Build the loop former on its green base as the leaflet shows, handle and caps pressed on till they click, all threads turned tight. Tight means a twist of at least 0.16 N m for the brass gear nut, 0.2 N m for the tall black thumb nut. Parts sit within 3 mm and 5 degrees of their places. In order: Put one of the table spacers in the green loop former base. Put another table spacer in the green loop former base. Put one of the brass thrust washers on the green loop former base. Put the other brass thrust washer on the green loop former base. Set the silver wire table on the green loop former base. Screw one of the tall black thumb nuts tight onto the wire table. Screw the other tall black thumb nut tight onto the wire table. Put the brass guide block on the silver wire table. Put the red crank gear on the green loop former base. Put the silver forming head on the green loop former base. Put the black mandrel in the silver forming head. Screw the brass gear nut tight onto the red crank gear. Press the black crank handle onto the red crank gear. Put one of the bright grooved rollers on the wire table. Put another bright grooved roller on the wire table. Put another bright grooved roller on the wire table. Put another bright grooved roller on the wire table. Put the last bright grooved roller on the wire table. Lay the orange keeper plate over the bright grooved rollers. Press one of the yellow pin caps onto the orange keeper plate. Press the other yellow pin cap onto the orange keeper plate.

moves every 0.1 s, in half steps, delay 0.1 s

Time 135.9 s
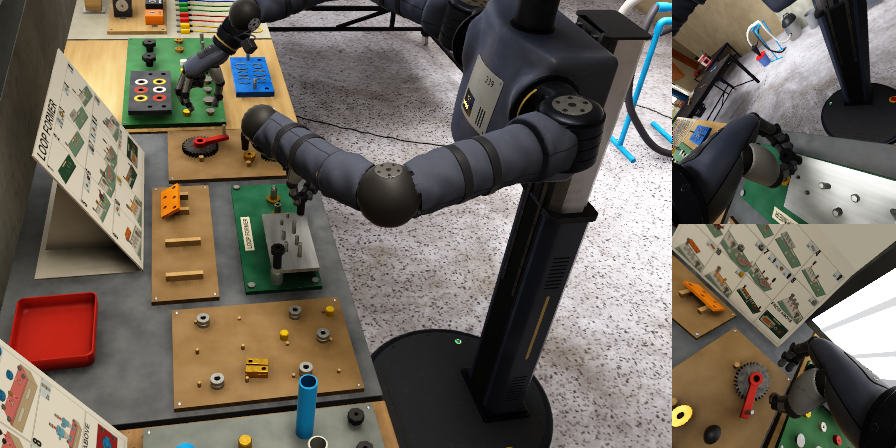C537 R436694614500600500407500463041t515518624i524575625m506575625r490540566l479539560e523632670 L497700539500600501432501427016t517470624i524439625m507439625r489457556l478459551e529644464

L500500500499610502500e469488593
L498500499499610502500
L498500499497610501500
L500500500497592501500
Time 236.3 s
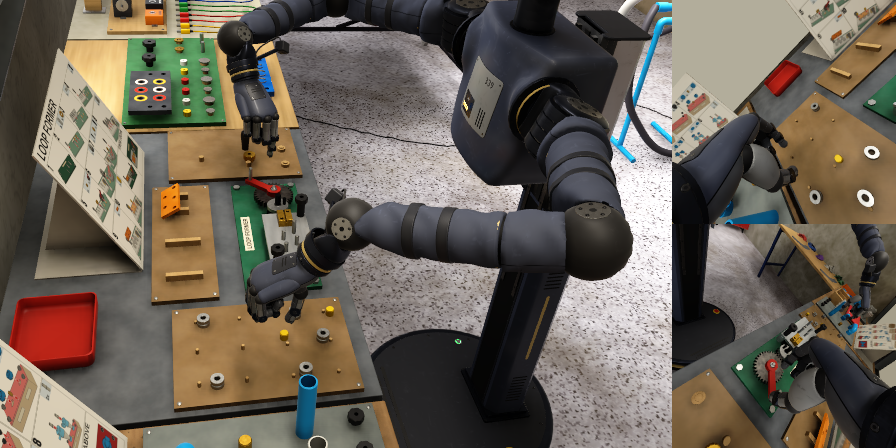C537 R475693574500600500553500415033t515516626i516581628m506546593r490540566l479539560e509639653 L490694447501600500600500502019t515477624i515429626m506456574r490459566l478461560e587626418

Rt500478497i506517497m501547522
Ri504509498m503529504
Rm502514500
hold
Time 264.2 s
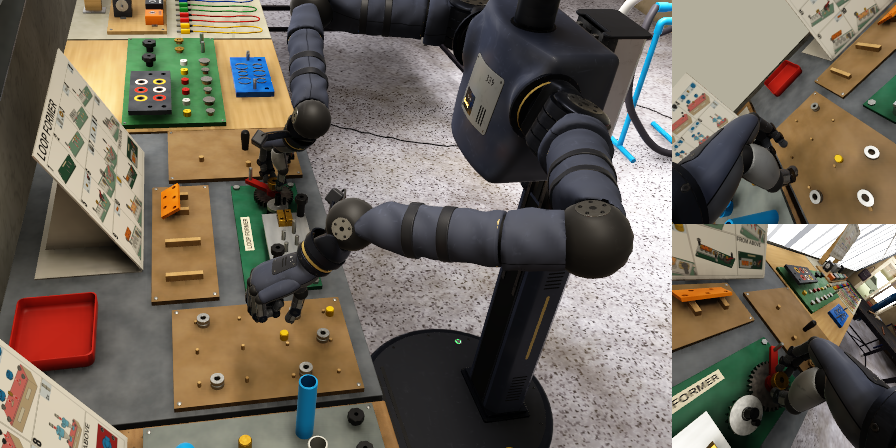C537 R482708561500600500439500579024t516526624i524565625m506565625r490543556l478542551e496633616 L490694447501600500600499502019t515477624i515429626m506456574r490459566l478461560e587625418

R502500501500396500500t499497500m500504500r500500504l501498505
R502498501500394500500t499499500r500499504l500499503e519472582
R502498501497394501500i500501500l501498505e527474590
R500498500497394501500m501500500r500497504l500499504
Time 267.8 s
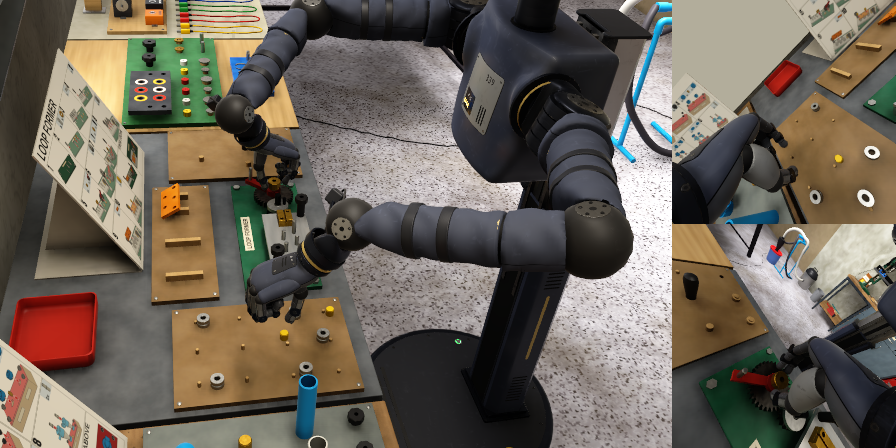C537 R482708561501600500577499564031t515523624i524570625m507570625r490540566l479539559e496635609 L490694447500600500600500502019t515477624i515429626m506456574r490459566l478461560e587626418

hold
R500498500500504500500t500505500i500495500m500496500
R500498500500506500500
R500500500500508500500i500495500m500496500
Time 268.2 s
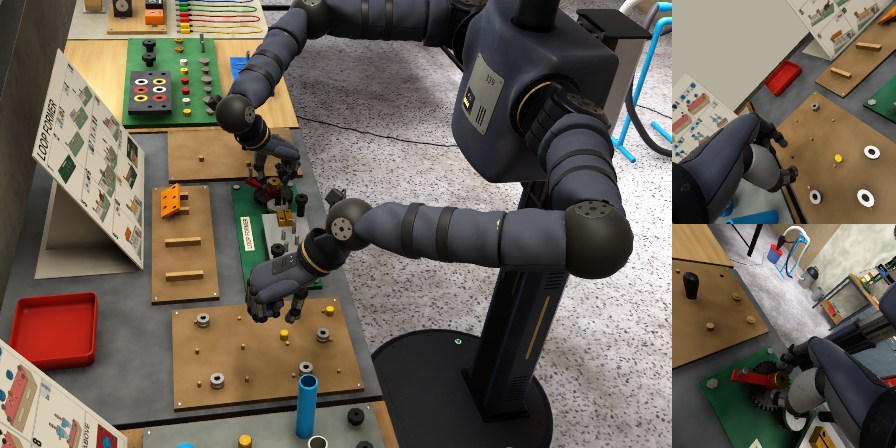C537 R482708561500600500577500563029t515524624i524569625m507569625r490540566l479539559e496635609 L490694447500600500600500502019t515477624i515429626m506456574r490459566l478461560e587626418

R500502500500510500500t500499500i500495500m500496500
R500500500500528500500t500499500i500499500m500496500e500500511
R500500500500550500500t501506499i499497499m500498499 Le500500500
R500500500500574500500t502519495i498492497m499493497r500500498l500500498
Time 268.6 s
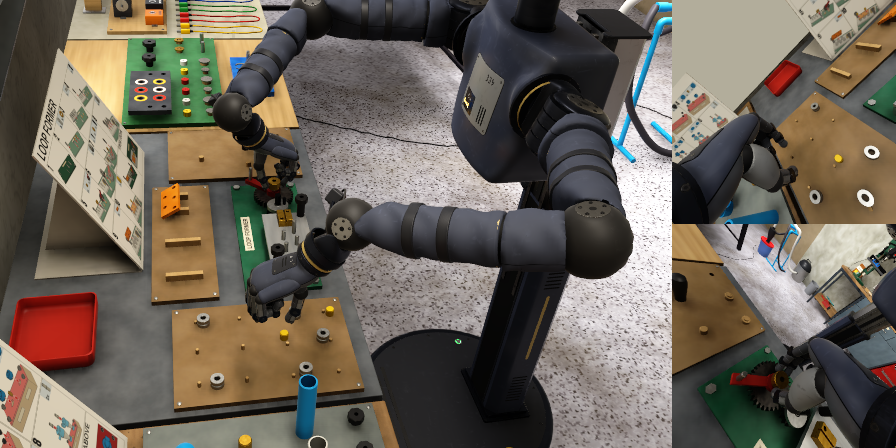C537 R482708561500600500584500554024t515526624i524564626m507565625r490540566l479539559e496636610 L490694447500600500600500502019t515477624i515429626m506456574r490459566l478461560e587626418

R499500502500594500500t503528490i498486495m499488494r500500497
R499502502500604500500t502522493i498488496m499491496l501500497e510506578
R501500503498606499500t503523492i498487496m500489496r500500497
R502500501498608499500t504526490i497486495m500488495r500500497l501500498e520498596
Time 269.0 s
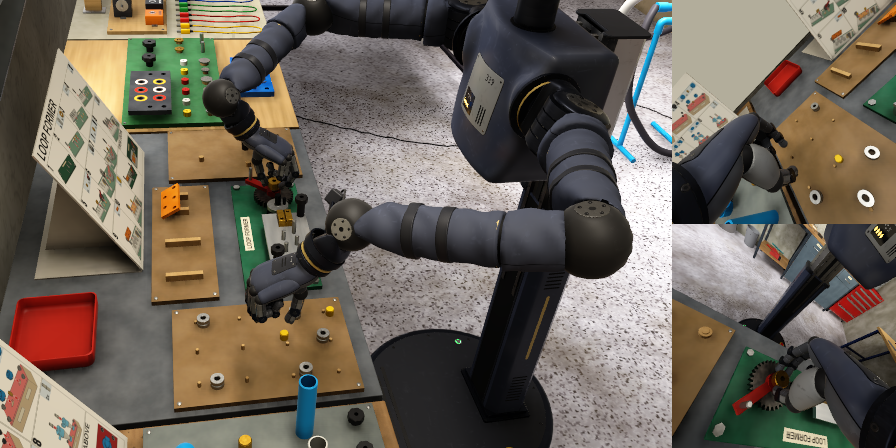C537 R482708561500600500600500493019t514530624i524563625m506564624r490540563l479539557e497637621 L490694447501600500600499502019t515477624i515429626m506456574r490459566l478461560e587625418

R500500500500608500500t505529489i497484495m500486495r500500497l500500498
R500500500500606500500t505530488m499486494r500500497l500500498e530484591
R500500500497604501500i498484494r500500497l500500498
R500500500497598501500t505529488m499487494l500501498
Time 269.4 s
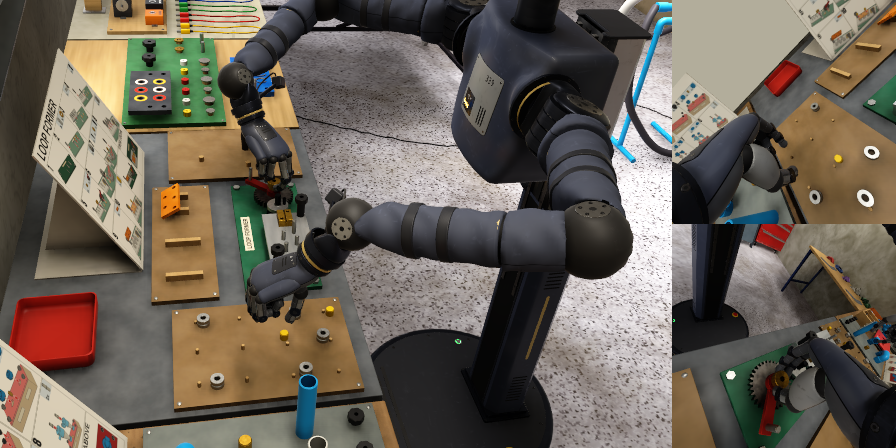C537 R482708561500600501565500424018t514530624i524563625m507564625r490540560l479540555e502636640 L490694447500600500600500502019t515477624i515429626m506456574r490459566l478461560e587626418

R500500500500590500500t504528489i497485494r500501498l500501498e524460545
R500500500500576500500t505527490i497486495m499488495
R500500500500558500500
R498500499500546500500t504526490r499501499l500501499
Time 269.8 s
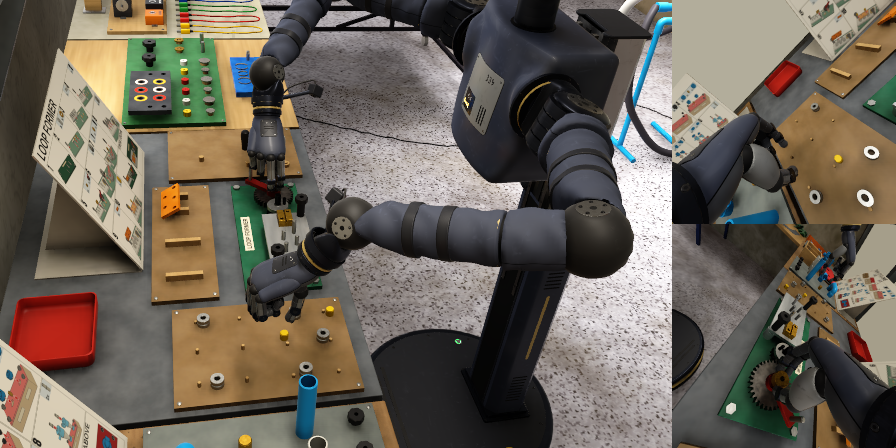C537 R482708561500600500506500400018t514530624i524563625m506563624r491540558l479541552e507628651 L490693447500600500600500502019t515477624i515429626m506456574r490459566l478461560e587626418

R498500499500542500500t504525491m500489496
R500500500500542500500i497487496r499501499
R500502500500542500500t504524491m500490496r500502499e502480496
R502502501501546498500e507532525
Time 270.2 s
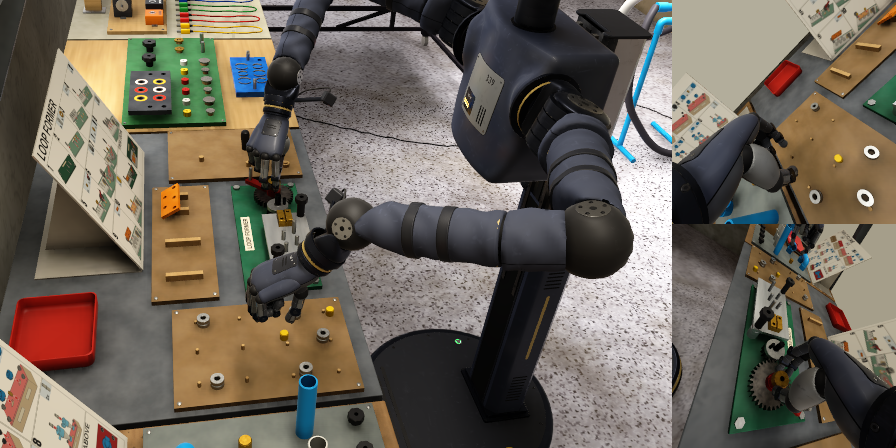C537 R482708562500600500473500404018t515530624i524563625m506563625r490541557l478542551e508618649 L490694447500600500600500502019t515477624i515429626m506456574r490459566l478461560e587626418

R500502500498550499500t503523492e509566534
R500502500500552500500t504523492e507572525
R500500500502558501500m500491496
R500502500502576501500
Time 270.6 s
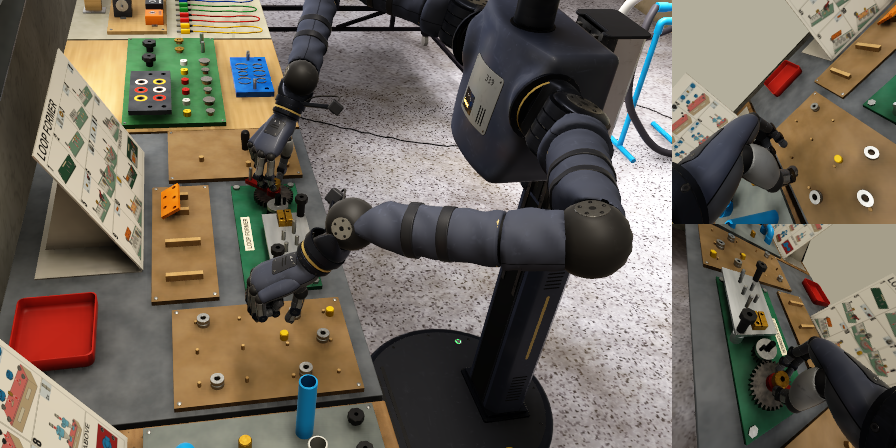C537 R482708561500600500442500418018t514530624i524563625m505563625r490543556l478542551e509627654 L490694447501600500600499502019t515477624i515429626m506456574r490459566l478461560e587626418

R498502499500594500500
R497500501500604500500
R497502501500606500500e463532419
R498502499502608501500
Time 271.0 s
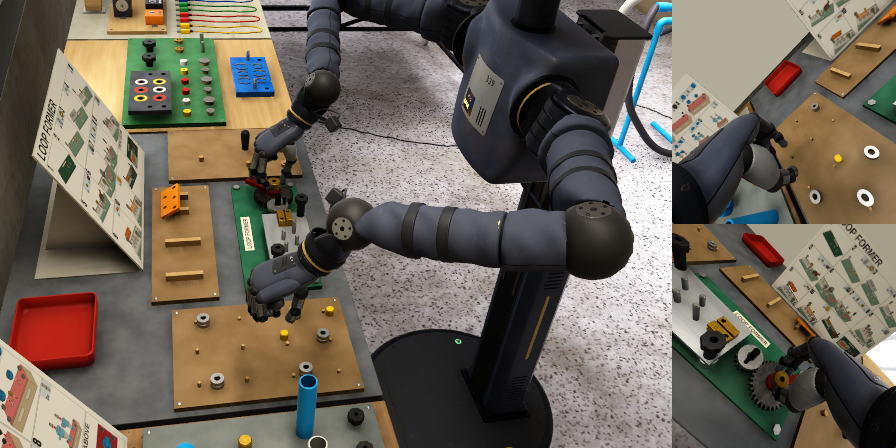C537 R482708561500600499405500468018t515529624i524563625m506563624r490543556l478542551e506637648 L490693447500600500600500502019t515477624i515429626m506456574r490459566l478461560e587626418

R498500499503608499500e468530402
R499502502503608499500e475524407
R499502502503608499500e477492405
R499502502503608499500e481464407
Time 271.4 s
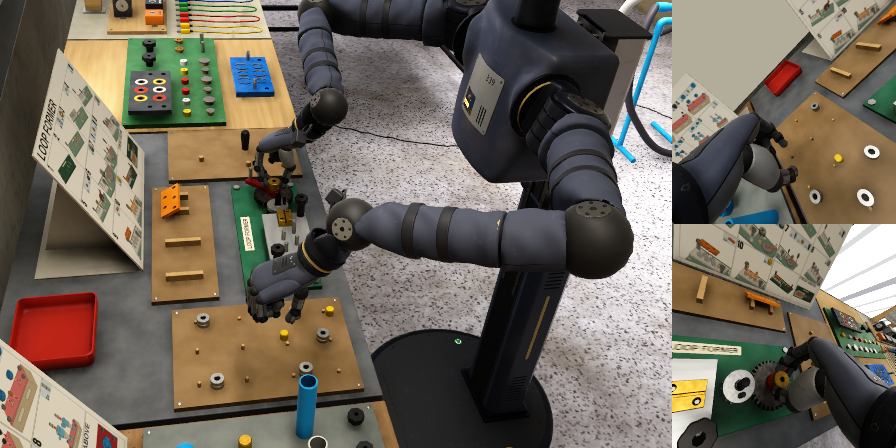C537 R482708561500600499410500544018t514529624i524563625m505563624r490543556l478542551e499643629 L490694447500600500600500502019t515477624i515429626m506456574r490459566l478461560e587626418

R499500502503602499500e487448414
R499500502501566498500e494464447
hold
hold
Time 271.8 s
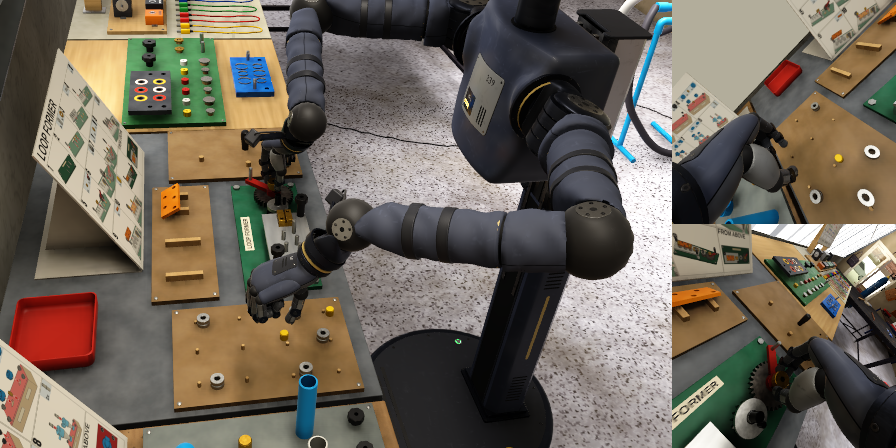C537 R482708561499600500457500590018t514529624i524563625m505563624r490543556l478542551e496635614 L490694447500600500600500502019t515477624i515429626m506456574r490459566l478461560e587626418

R501500503501500498500
Rt503519494i498490496m500493497
R499500502501494498500t501506498i499496499m500498499
R499500502501486498500t500499500i500501500m500501500
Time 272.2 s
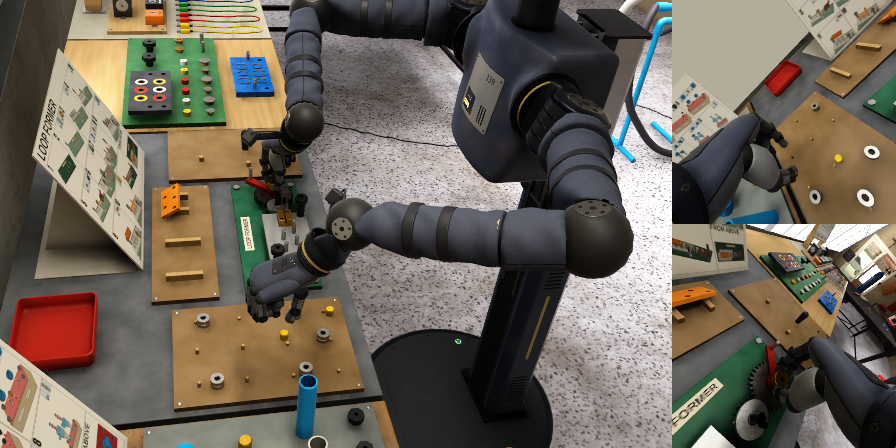C537 R482708561500600500458500591019t514529624i524563625m505563624r490543556l478542551e496635613 L490694447501600500600500502019t515477624i515429626m506456574r490459566l478461560e587626418

R499500502500470500500t500498500i500502500m500502500
R500500500500450500500t500497500i500503500m500504500
R500500500500424500500t499497500i500504500m500504500e503468538
R501500503500404500500t500497500i500505500m500504500r500498504l500499501
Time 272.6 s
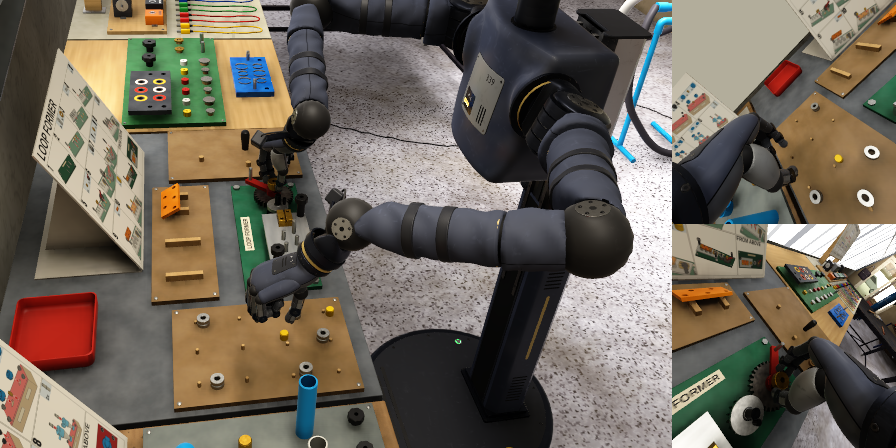C537 R482708561500600500439500579024t514526624i524565625m505566624r490543556l478542551e496633616 L490694447501600500600499502019t515477624i515429626m506456574r490459566l478461560e587626418

R501500503500396500500m501502501r500499503l500498505
R502500501498394499500t501499500m501501501r500498507l500499504e520472580
R500500500498394499500l500499503
R502498501498394499500m500501500r500500504l500500502e532472588
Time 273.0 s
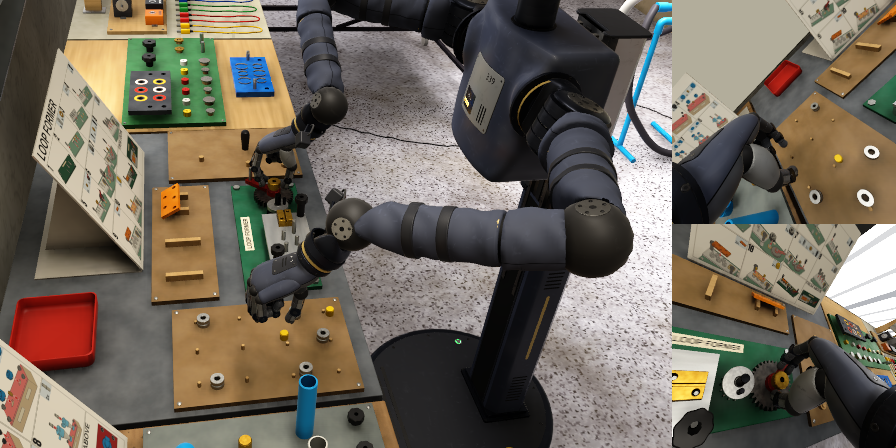C537 R482709561500600500402500518031t514523624i524570625m506569625r490541560l478540555e499626630 L490694447500600500600500502019t515477624i515429626m506456574r490459566l478461560e587626418

R502498501497394501500r500500502
R500498500497394501500r500500502l501500502e533468564
R500502500498400499500
R500500500498406499500r500500502l500500502e512428488
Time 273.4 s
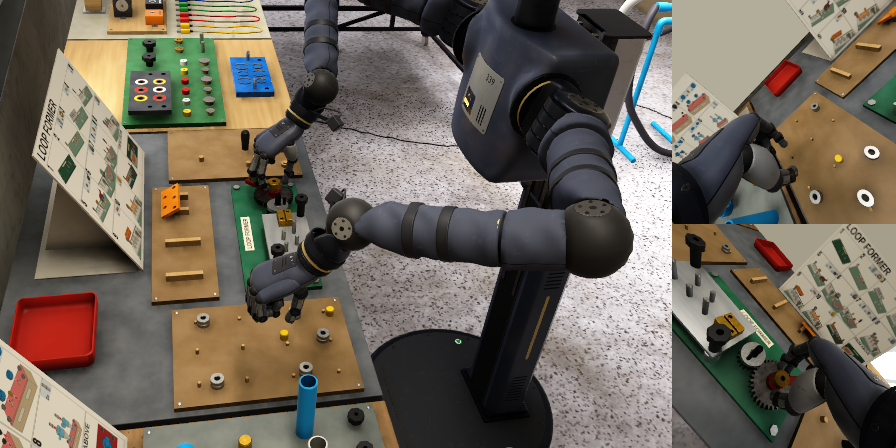C537 R482709561500600501418500443032t515523624i524570625m506570625r490541565l478540557e505620646 L490694447501600500600499502019t515477624i515429626m506456574r490459566l478461560e587626418

R498498499498428499500r500500501l500500502e503418458
R494494499498456499500e500442459
R496498500500474500500e500476480
R497500501500480500500e499498497
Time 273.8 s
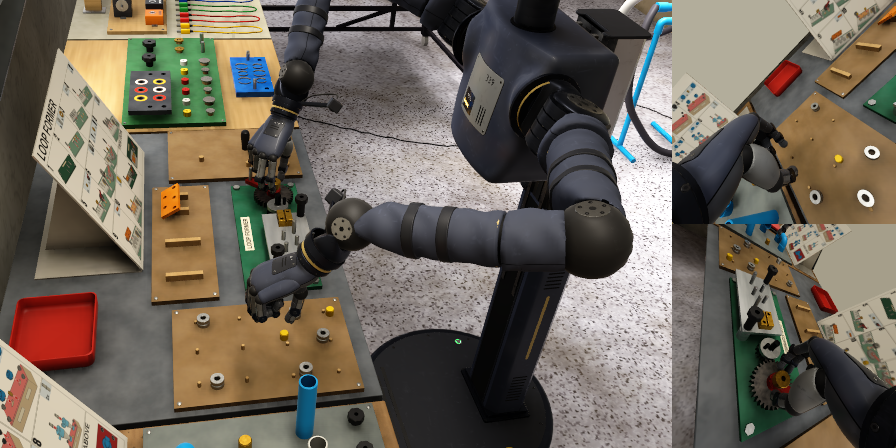C537 R482709561500600500458500409032t515523624i524570625m506570625r490540566l478540559e507607641 L490694447501600500600499502019t515477624i515429626m506456574r490459566l478461560e587626418

R499500502500480500500e499512508
R498500499499478502500
R501500498500476500500
R500500500500478500500
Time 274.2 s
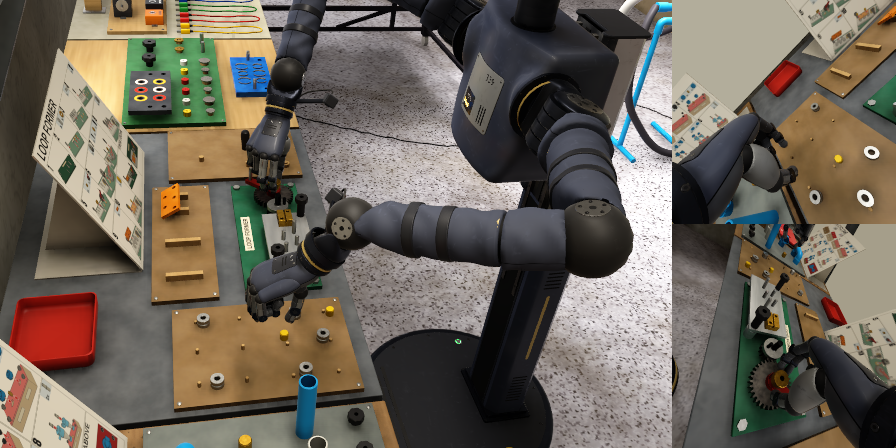C537 R482708561500600500474500403032t515523624i524570625m506570625r490540566l478540560e507613645 L490694447500600500600500502019t515477624i515429626m506456574r490459566l478461560e587626418

R499500502498478499500
R500500500500474500500e503558528
R500500500500456500500
R499500502500436500500
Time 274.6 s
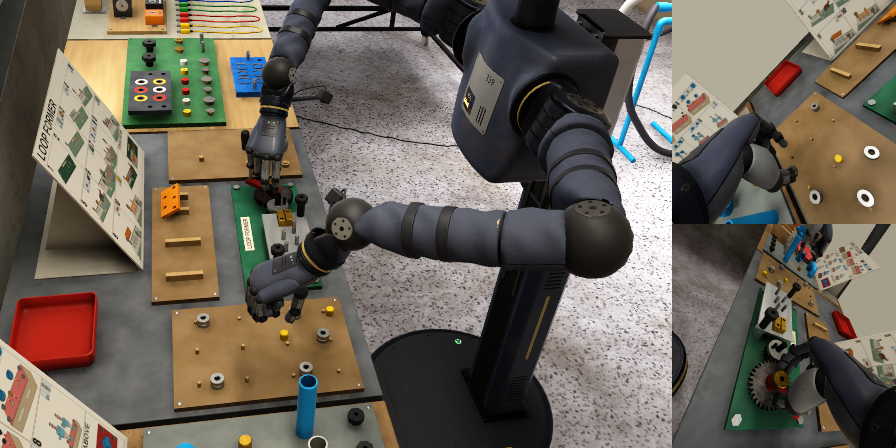C537 R482708561500600500489500401032t515523624i524570625m506570625r490540566l478540560e507621650 L490694447500600500600500502019t515477624i515429626m506456574r490459566l478461560e587626418

R499500502500420500500
R500500500500408500500
R501500498500398500500e467530429
R501500498500392500500
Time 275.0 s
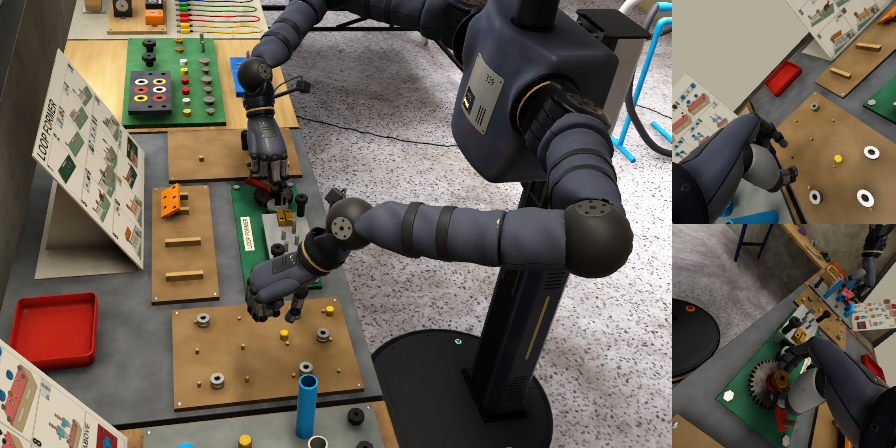C537 R482708562500600500543500410032t515523624i524570625m506570625r490540566l478540560e505634646 L490694447500600500600500502019t515477624i515429626m506456574r490459566l478461560e587626418

R501500498500392500500e470510409
R500502500500392500500
R500500500501392503500e478498404
R500500500501392503500
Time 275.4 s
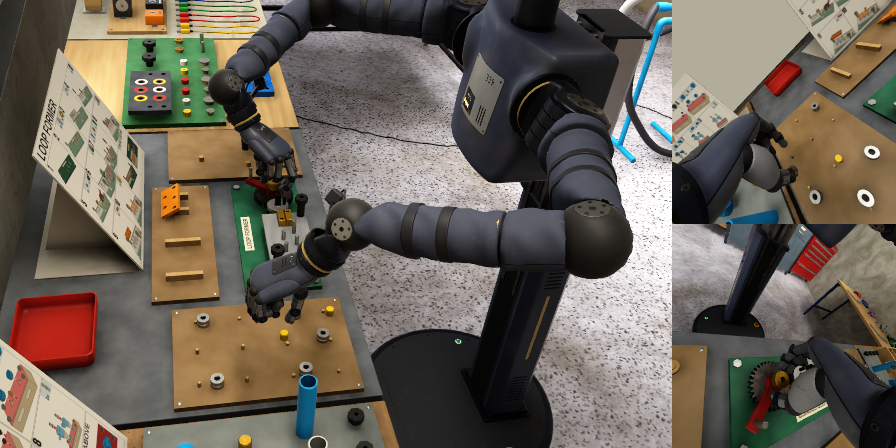C537 R482708561501600499594499467032t515523624i524570625m506570625r490540566l478540560e498638628 L490694447501600500600499502019t515477624i515429626m506456574r490459566l478461560e587626418

R500500500503392503500e490490417
R499500502504394502500 Le503502499
R497498501504406502500
R497498501501444503500
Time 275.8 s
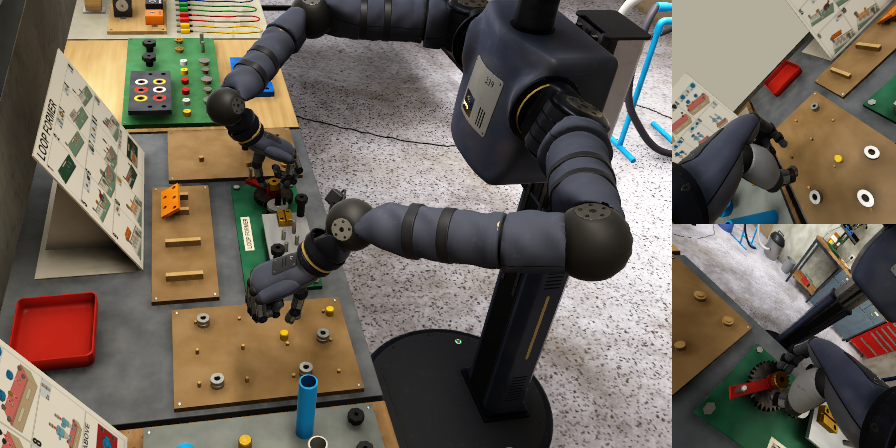C537 R482708561501600499586499551032t515523624i524570625m506570625r490540566l478540560e496635610 L490693447500600500600500502019t515477624i515429626m506456574r490459566l478461560e587626418

R499502502501480503500
hold
hold
hold
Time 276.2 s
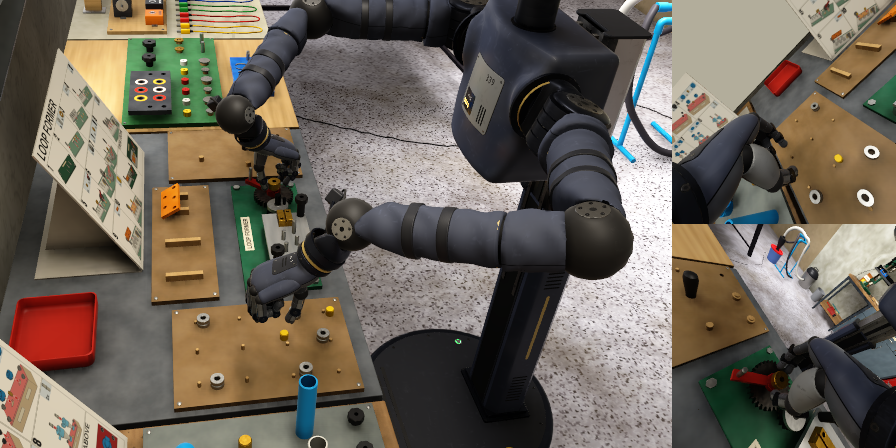C537 R482708561501600499577500564032t515523624i524570625m506570625r490540566l478540560e496635609 L490694447501600500600499502019t515477624i515429626m506456574r490459566l478461560e587626418

R500500500502504501500t500501500i500499500m500498500
R500500500500506500500t500509500i500495500m500495500
R499500502500508500500t500504500
R499500502500510500500t500504500i500495500m500495500
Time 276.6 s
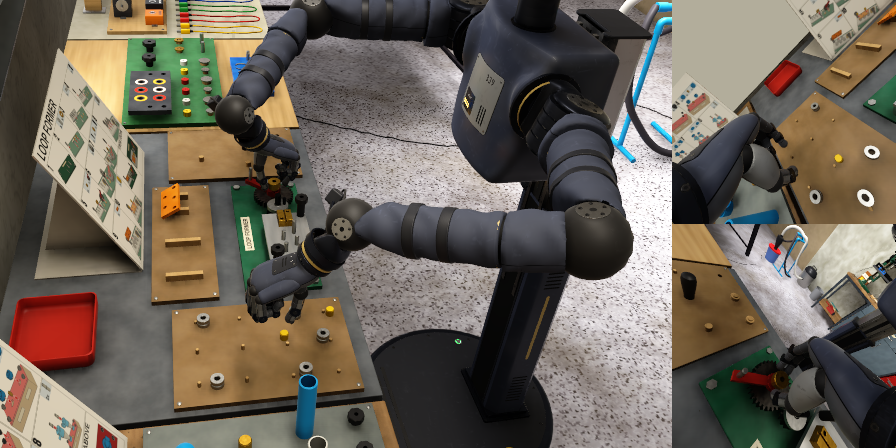C537 R482708561500600500578500562028t515525624i524569625m506568625r490540566l478540560e496635609 L490694447500600500600500502019t515477624i515429626m506456574r490459566l478461560e587626418

R499500502500528500500t500499500i500495500m500495500
R500500500500550500500t501507498i500498499m500497499
R500500500500576500500t502520494i499493497m500493496r500500497l501500498e502504540
R500500500500594500500t504530488i498488495m499487493
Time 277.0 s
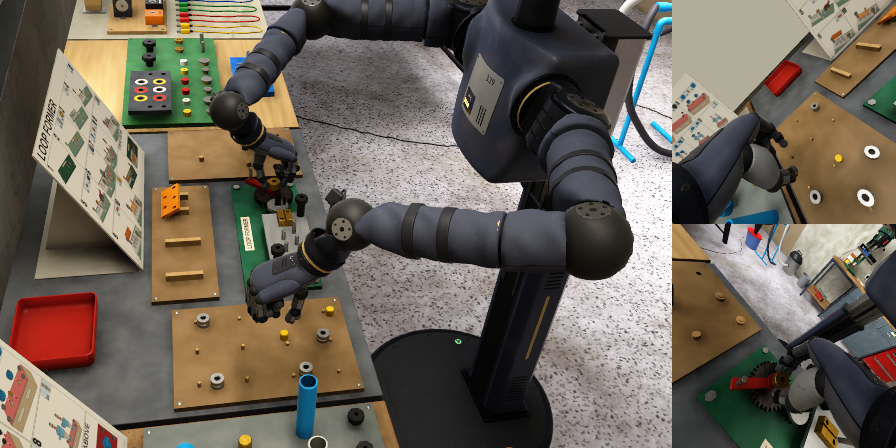C537 R482708561500600500589500545022t515527624i524564626m506565626r490540566l478540560e496637611 L490694447500600500600500502019t515477624i515429626m506456574r490459566l478461560e587626418

R500500500500604500500t504531488i498486495m499486494r500500497l501500497e507504575
R502498501498606499500i497485495r500500497
R502498501497606501500m500486494r500500497l500500498e521498598
R502500501500608500500r500500497l500500498
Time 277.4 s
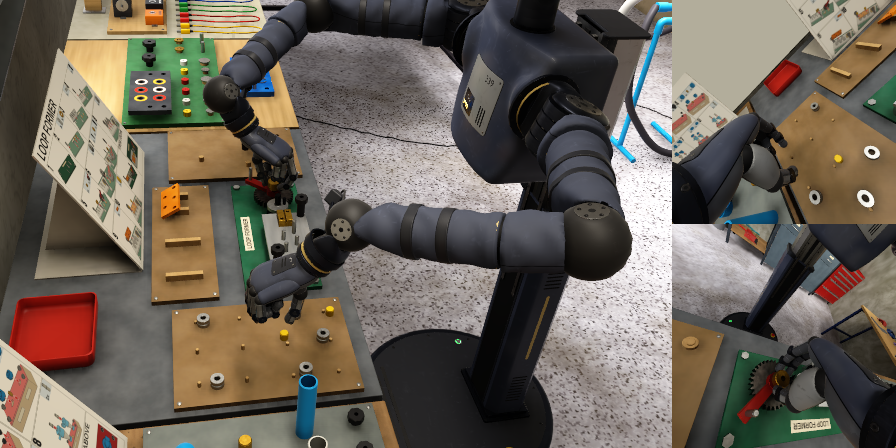C537 R482709561500600500596500474018t514530624i524564625m505564625r490540563l479540557e498638626 L490694447501600500600499502019t515477624i515429626m506456574r490459566l478461560e587627418

R500500500500608500500r500500497l500500498e529484589
R500500500498606499500
R500500500497598501500r500501497l500501498
R500500500500590500500e524460545
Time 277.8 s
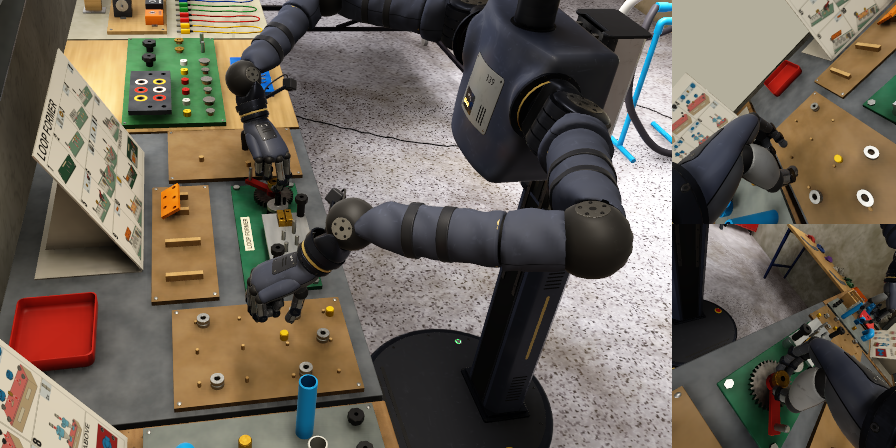C537 R482709562500600500549500413018t514530624i523564625m506564625r490540559l479540554e504635645 L490694447501600500600499502019t515477624i515429626m506456574r490459566l478461560e587626418

R498500499500576500500
R498500499500558500500i498485495r499501499l500501498
R498498499500546500500e503452497
R498500499500542500500
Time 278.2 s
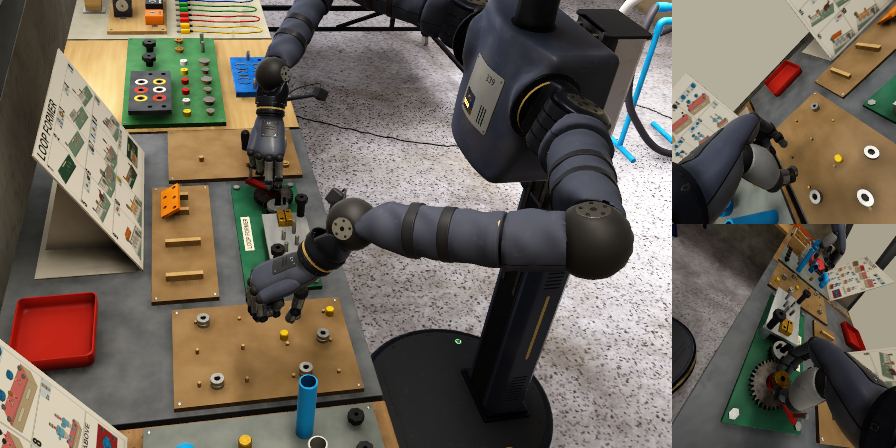C537 R482709562500600500496500400018t515530624i523564625m506564625r490541557l478541552e508626651 L490694447500600500600500502019t515477624i515429626m506456574r490459566l478461560e587626418

R500500500500542500500r500501499e499450482
R500500500500542500500e502484496
R501500498500546500500e506532522
R500500500500550500500e509562534
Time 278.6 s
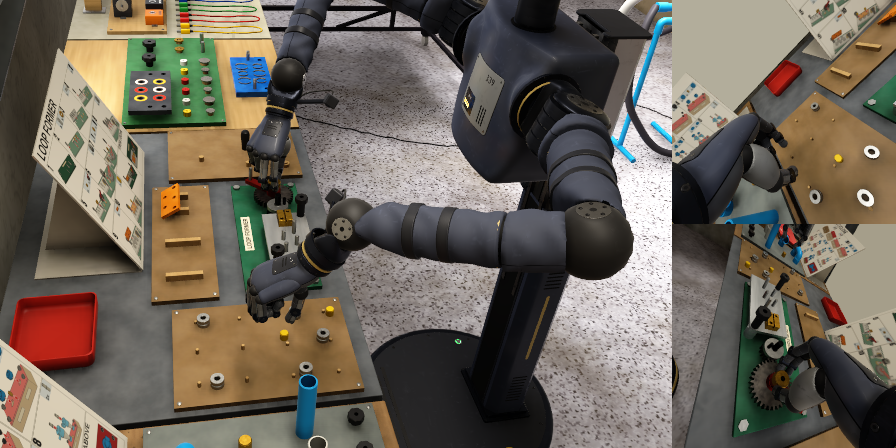C537 R482709561500600500466500406018t514530624i524563625m506564625r490542556l478541551e508618649 L490694447500600500600500502019t515477624i515429626m506456574r490459566l478461560e587626418

R500500500500552500500t505528489i498487496e509572530
R498500499500556500500
R498500499500574500500m500487494
R498500499502594501500t504527490m500488495
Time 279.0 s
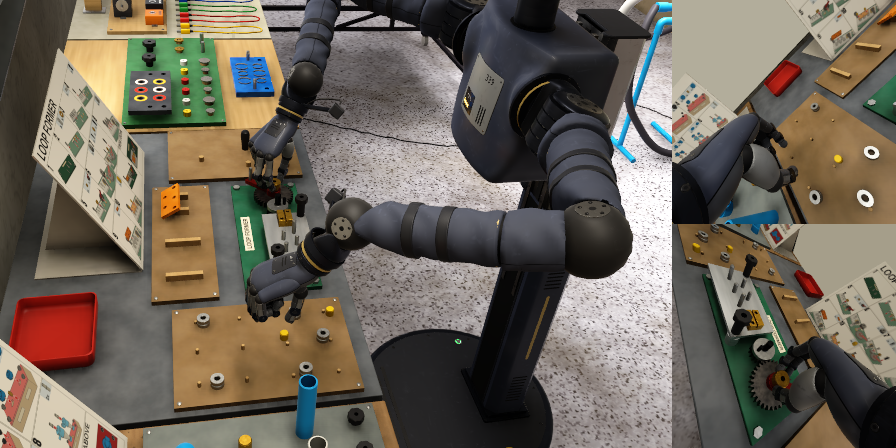C537 R482709561501600500434500425018t514530624i524563625m506564625r490542556l478541551e509631654 L490694447501600500600499502019t515477624i515429626m506456574r490459566l478461560e587626418

R498500499500604500500t503526490e468536438
R498500499500606500500
R498500499502608501500i498488495m499489495e462528410
R498500499502608501500t503526491i498488496
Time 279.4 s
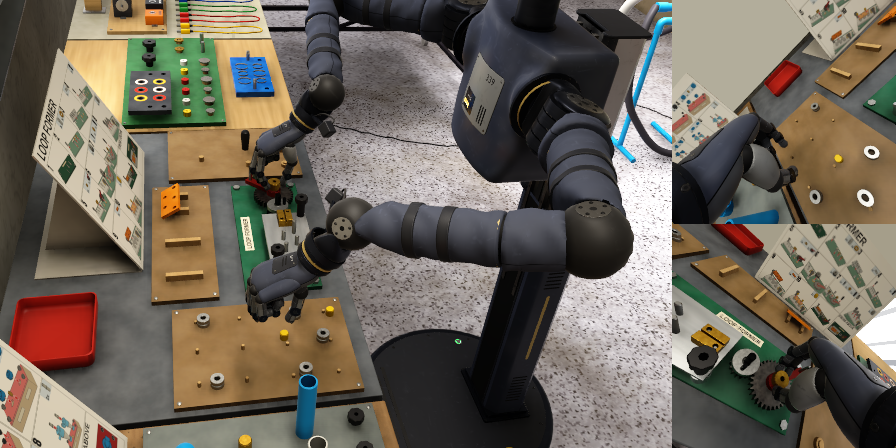C537 R482709561501600499401500487018t515530624i524563625m507564625r490542556l478541551e504639644 L490694447500600500600500502019t515477624i515429626m506456574r490459566l478461560e587626418

R497500501503608499500e476526405
R499500502503608497500e477492405
R499500502503608499500t505527490e480460404
R499500502503600499500e486446416
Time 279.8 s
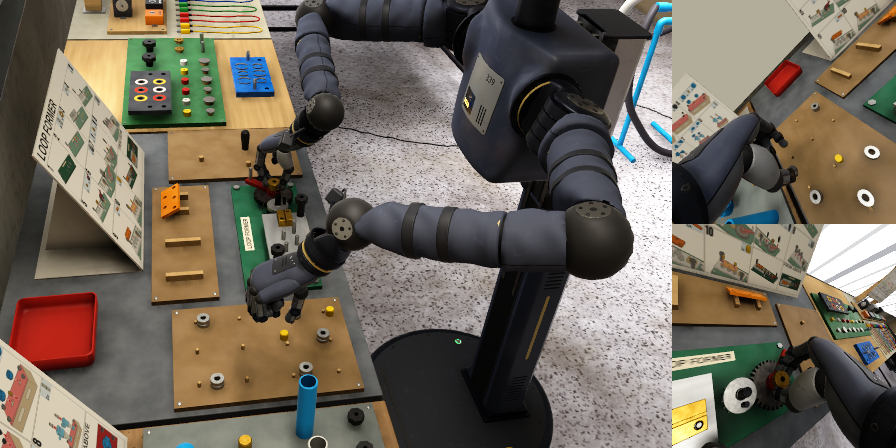C537 R482709561500600499427501569018t514530624i524563625m506564625r490542556l478542551e497640620 L490694447500600500600500502019t515477624i515429626m506456574r490459566l478461560e587626418

R499500502503564499500e493460449
R499500502501526498500t505525490
hold
hold
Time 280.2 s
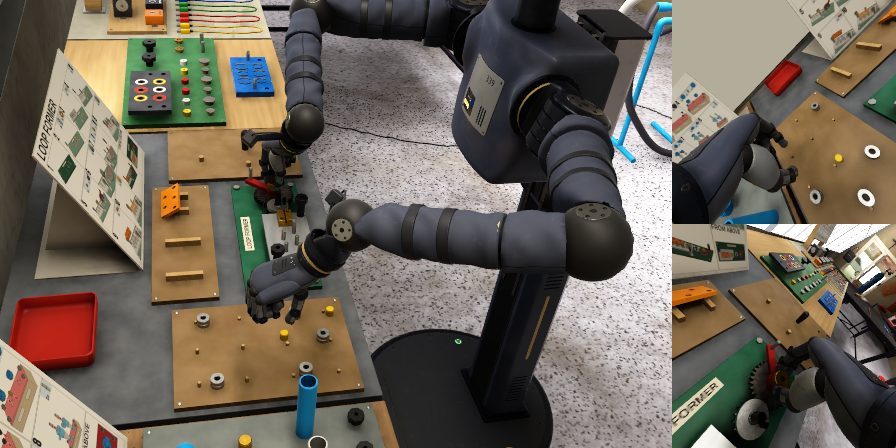C537 R482709561500600500458500591018t514530624i524563625m506564625r490542556l478542551e496636613 L490694447500600500600500502019t515477624i515429626m506456574r490459566l478461560e587626418

R499500502501494498500t503520494i498491497m500492497
R499500502501486498500t501507498i499497499m500497499
R499500502500468500500t500499500i500501500m500501500
R499500502500448500500t499498500i500502500m500502500
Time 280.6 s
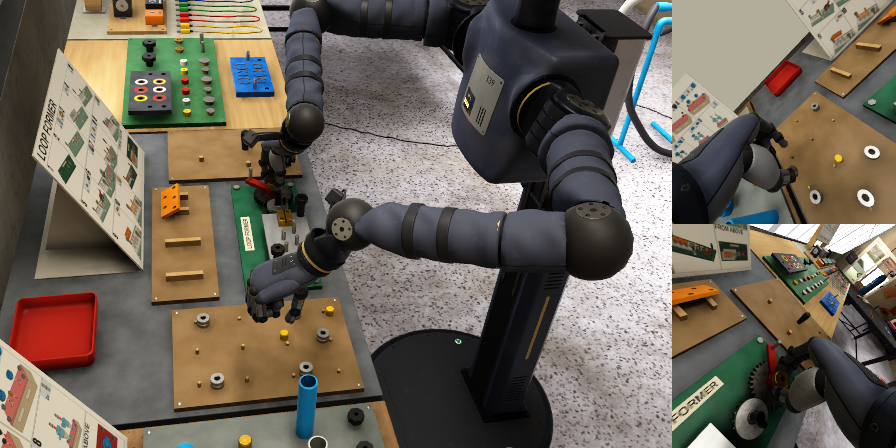C537 R482709561500600500454501589019t515529624i524563625m506564625r490542556l478541551e496635614 L490694447500600500600500502019t515477624i515429626m506456574r490459566l478461560e587626418

R499500502500424500500t499498500i500503500m500504500e504472537
R499500502500404500500t499497500i500504500m500504500 Le500496500
R502500501500396500500t500497500i500504500m500504500r500500503l500500503
R502498501500394500500r500499504l500499503
